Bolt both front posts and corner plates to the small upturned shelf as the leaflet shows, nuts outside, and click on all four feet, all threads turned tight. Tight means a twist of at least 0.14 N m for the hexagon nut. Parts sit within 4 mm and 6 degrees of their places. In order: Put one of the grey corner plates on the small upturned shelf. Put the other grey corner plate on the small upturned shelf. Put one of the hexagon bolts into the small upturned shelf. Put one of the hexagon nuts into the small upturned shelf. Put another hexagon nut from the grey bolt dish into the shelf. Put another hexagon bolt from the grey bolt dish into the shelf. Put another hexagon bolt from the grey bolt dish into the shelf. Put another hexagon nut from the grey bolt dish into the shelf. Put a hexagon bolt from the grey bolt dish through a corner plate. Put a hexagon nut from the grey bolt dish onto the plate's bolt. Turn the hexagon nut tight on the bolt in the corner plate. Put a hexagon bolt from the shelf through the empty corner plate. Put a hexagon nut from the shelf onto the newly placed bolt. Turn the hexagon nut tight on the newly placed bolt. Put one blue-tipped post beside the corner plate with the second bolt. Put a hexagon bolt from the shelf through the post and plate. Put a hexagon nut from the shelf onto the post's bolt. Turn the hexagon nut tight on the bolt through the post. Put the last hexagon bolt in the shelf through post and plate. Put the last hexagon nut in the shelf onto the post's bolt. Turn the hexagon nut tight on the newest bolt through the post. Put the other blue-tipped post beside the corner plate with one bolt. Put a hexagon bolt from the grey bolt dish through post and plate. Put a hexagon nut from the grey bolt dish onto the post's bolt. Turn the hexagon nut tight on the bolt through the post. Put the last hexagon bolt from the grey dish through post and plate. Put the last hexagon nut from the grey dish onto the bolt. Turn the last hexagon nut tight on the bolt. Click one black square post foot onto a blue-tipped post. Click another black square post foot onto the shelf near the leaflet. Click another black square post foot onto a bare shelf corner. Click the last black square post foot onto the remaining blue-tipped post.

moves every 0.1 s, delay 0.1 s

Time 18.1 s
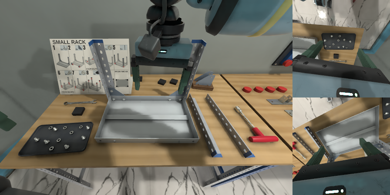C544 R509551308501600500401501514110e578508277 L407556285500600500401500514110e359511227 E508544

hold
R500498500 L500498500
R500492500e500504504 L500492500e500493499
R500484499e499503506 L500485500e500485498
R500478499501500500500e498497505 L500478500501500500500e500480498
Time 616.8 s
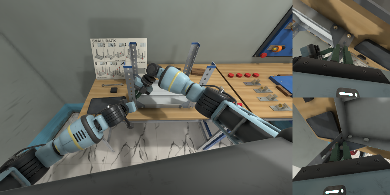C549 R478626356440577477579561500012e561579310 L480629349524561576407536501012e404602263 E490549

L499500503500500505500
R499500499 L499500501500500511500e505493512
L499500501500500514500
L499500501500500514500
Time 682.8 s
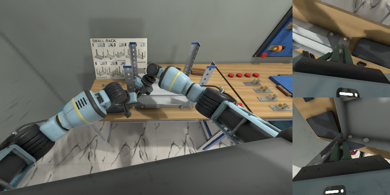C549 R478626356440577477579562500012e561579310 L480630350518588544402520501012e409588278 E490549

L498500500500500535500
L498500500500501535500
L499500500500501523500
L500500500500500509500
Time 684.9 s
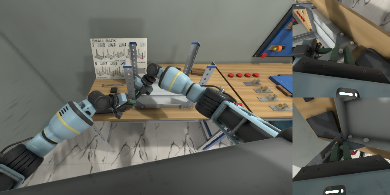C549 R478626356440577477579562500012e561579310 L481629350560567544425567501018e400597265 E490549

L499501499500501524500
L499502499500500534500
L498501500500500536500
L499500500500500524500
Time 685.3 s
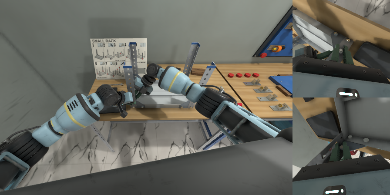C549 R478626356440577477579562500012e561579310 L480630350531584544406534501014e404592273 E490549

hold
hold
hold
R499500500500500500510 L500499500500500500510
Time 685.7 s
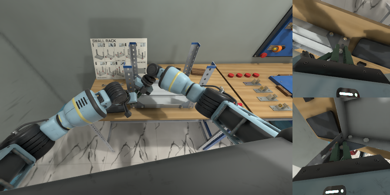C549 R479626356440577477579562500012e561579310 L480630350519588544402521501014e409588278 E490549

R499500500500500500506 L500499500500500500505
hold
hold
R503495503 L498497494
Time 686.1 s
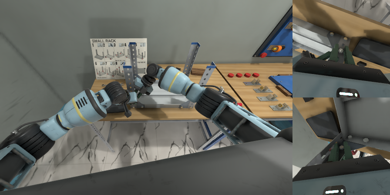C549 R478626356440577477579561500017e561579310 L480630350519588544402521501019e409588278 E490549

R509487508 L497489485
R516478513 L494481481501506503540
R521474515 L488476484501515508540
R525472518503501494500 L482474489501523512540e479474504
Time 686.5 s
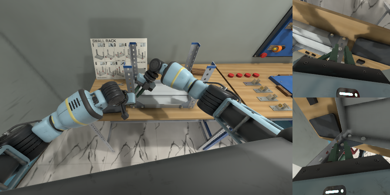C549 R483620360440577477579562500018e563576311 L478624344519588543402518507026e406587277 E490549

R528474520508501484500 L478473492502528514530e478470504
R532474516512502476500 L475474495503531515500e479470502
R539475506515503473500 L473476499503532516500
R546477494516504473500e536473502 L473479503503533516500
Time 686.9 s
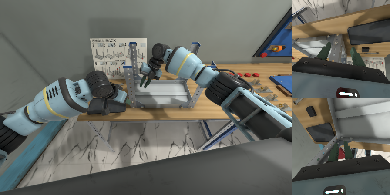C549 R496608367461592490592539504018e567565314 L468612341517591539412497547063e396575278 E490549

R552478486515504475500e541475498 L473483507503534515500
R553478481514503479500e542479494 L472486511504534515500
R552479477512502482500e542483491 L472490513505533515500
R551481474510502485500e541485488 L473494516505533515500
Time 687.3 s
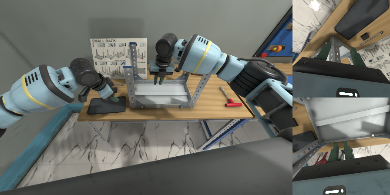C549 R518599360495599513600505504018e584555313 L456605345515592535448477582063e389565277 E490549

R551482473508502488500 L475498519506533515500
R550483473508502490500 L476500522507533515500
R550486472506502492500 L477505523507532516500
R550486472506502494500 L479507526508532516500
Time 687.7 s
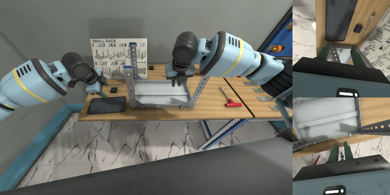C549 R540592349512596526599487500018e602550307 L445605353512593536498464593063e387560276 E490549

R551487472505501496500 L481511527509532517500
R551489473504501497500 L484515529510532517500
R552490475503502499500 L487517530510531518500
R552494478503502502500 L490521531510530519500
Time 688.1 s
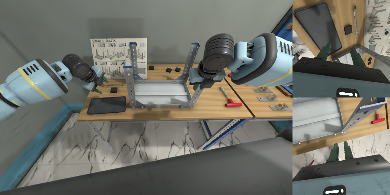C549 R561586337518592534598482497018e621547293 L437610365508590543550459577063e389560278 E490549

R553498482502503505500 L493524531510530519500
R551503492501503509500 L498527531510529520500
R544510505499503513500 L501529532511528521500e522508513
R531511511498502511500 L505530529510525520500e525509513
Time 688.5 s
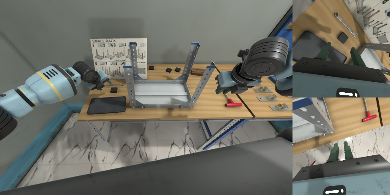C549 R583586332510593536599492492018e638546270 L435621379504585552586471541063e396563282 E490549

R514506507499501506500 L506528526509521518500
L508525522508518516500
L509527519506516515500
L509520514505512511500
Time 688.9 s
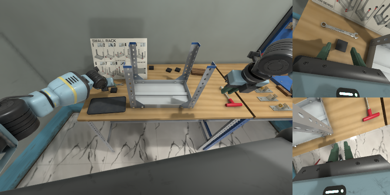C549 R589588334503594534600500491018e642546260 L437632389500579562599493509063e407567286 E490549

L506509507
L502502502501501501500
L500500500
R500500500
